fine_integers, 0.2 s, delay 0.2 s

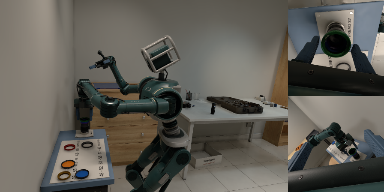R 436 -227 401, 42 90 -14, 81 -44 -39, 110. L 496 34 100, -1 0 -100, -98 22 1, 67. Base. Camera 369 1180 524, -19 -95 -23, -98 18 7
43622,-22712,40055,-17376,-6634,-11626,11000,49649,3367,9955,19629,-24508,-98,6717,0,0,0

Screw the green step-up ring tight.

43649,-22709,40055,-17373,-6637,-11624,11000,49713,3367,10012,24193,-20111,-157,6717,1,5,0
